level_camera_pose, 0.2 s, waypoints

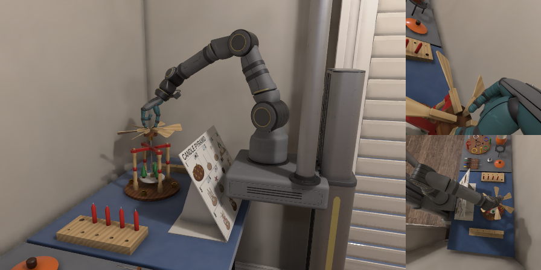R -210 259 1173, -1 100 0, -94 -1 -33, 16, tips 13 19 105, 13 59 105, 5 37 62. Base. Camera 537, 0 25 97, 100 0 0
R448565543499600500406499467016t500500500i500500500m500500500 B500500500

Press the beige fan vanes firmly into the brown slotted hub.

R448567543500600500405500468015t500501500
